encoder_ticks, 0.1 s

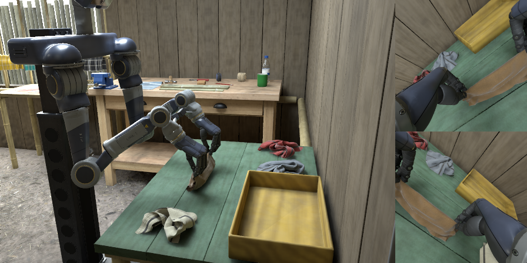R joints 24 18 -46 109 5 -85 21, 474 -92 84, -1 7 -100, 99 11 0, 0, tips 16 42 125, 24 52 126, 4 50 126, -12 47 122, -28 49 109. L joints -8 13 -5 109 -1 -85 10, 477 103 84, -1 -7 -100, -100 10 0, 0, tips 15 -41 125, 22 -53 127, 5 -50 125, -13 -47 122, -28 -49 110. Torso joints 570. Base. Camera 776 -1149 580, -26 92 -30, 97 26 -2
2323,2250,1524,3289,2101,1085,2288,0,16,42,125,24,52,126,4,50,126,-12,47,122,-28,49,109,1952,2198,1986,3289,2041,1081,2157,0,15,-41,125,22,-53,127,5,-50,125,-13,-47,122,-28,-49,110,570,0,0,2048

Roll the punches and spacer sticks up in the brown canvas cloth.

2325,2234,1521,3323,2090,1061,2287,0,18,73,110,20,34,119,5,42,121,-12,47,122,-28,49,109,1949,2182,1984,3326,2037,1060,2162,0,18,-71,110,20,-33,118,5,-43,121,-13,-48,122,-28,-49,109,570,0,0,2048
